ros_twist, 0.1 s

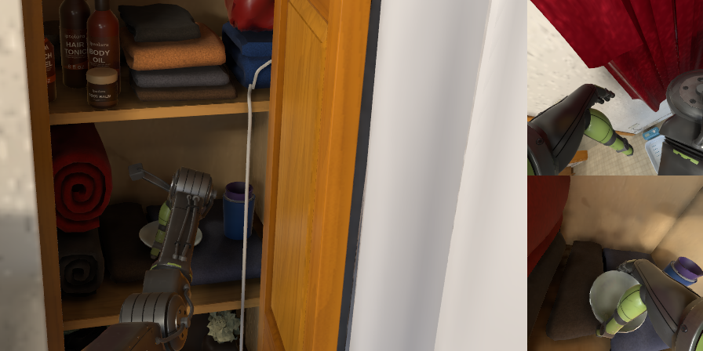R 706 -458 69, 21 29 -94, 90 -42 8, 96, tips 16 -19 119, 21 110 122, 4 112 122, -13 112 119, -28 105 101. L 71 364 283, 0 0 -100, -100 0 0, 96, tips 15 12 123, 21 -106 124, 4 -106 125, -13 -107 122, -28 -104 102. Camera -782 -198 923, 86 -27 -43, -27 -96 4

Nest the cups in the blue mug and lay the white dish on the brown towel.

right_twist: {linear: {x: 0.022, y: 0.126, z: -0.010}, angular: {x: 0.00, y: 0.03, z: 0.39}}
right_gripper: {position: 0.096}
right_thumb: {thumb_x: 0.000, thumb_y: 0.000, thumb_z: 0.000}
right_index: {index_x: 0.000, index_y: 0.000, index_z: 0.000}
right_middle: {middle_x: 0.000, middle_y: 0.000, middle_z: 0.000}
right_ring: {ring_x: 0.000, ring_y: 0.000, ring_z: 0.000}
right_little: {little_x: 0.000, little_y: 0.000, little_z: 0.000}
left_twist: {linear: {x: 0.000, y: 0.000, z: 0.000}, angular: {x: 0.00, y: 0.00, z: 0.00}}
left_gripper: {position: 0.096}
left_thumb: {thumb_x: 0.000, thumb_y: 0.000, thumb_z: 0.000}
left_index: {index_x: 0.000, index_y: 0.000, index_z: 0.000}
left_middle: {middle_x: 0.000, middle_y: 0.000, middle_z: 0.000}
left_ring: {ring_x: 0.000, ring_y: 0.000, ring_z: 0.000}
left_little: {little_x: 0.000, little_y: 0.000, little_z: 0.000}
